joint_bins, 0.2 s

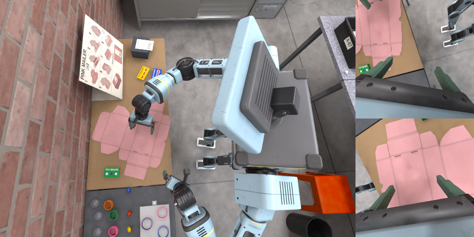R joints 78 17 -65 77 71 -75 150, 553 -12 90, 7 41 -91, 99 -16 0, 110. L joints 42 66 -36 138 69 -77 122, 349 233 131, 19 -34 -92, -87 38 -32, 110. Torso joints 470. Base. Camera 388 207 1092, -3 -29 -96, -100 -7 6

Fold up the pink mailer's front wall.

128 128 128 128 128 128 128 255 129 127 128 128 128 127 128 255 128 128 128 128
